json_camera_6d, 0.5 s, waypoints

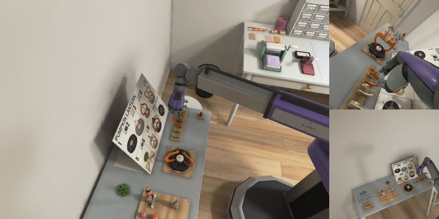R 73 22 1190, -1 63 78, -23 76 -61, 15, tips 15 33 122, 23 62 123, 6 63 123, -9 31 78, -18 32 69. Base. Camera 1070, 1 -63 -78
{"arm": {"position": [0.073, 0.022, 1.190], "rotation": [0.973, 0.186, -0.135, -0.230, 0.758, -0.610], "gripper": 0.015, "thumb": [0.015, 0.033, 0.122], "index": [0.023, 0.062, 0.123], "middle": [0.006, 0.063, 0.123], "ring": [-0.009, 0.031, 0.078], "little": [-0.018, 0.032, 0.069]}, "base": [0.000, 0.000, 0.000]}

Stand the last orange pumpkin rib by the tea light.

{"arm": {"position": [0.073, 0.031, 1.207], "rotation": [0.974, 0.179, -0.136, -0.225, 0.760, -0.610], "gripper": 0.015, "thumb": [0.015, 0.033, 0.122], "index": [0.023, 0.062, 0.123], "middle": [0.006, 0.062, 0.123], "ring": [-0.009, 0.031, 0.077], "little": [-0.018, 0.032, 0.070]}, "base": [0.000, 0.000, 0.000]}
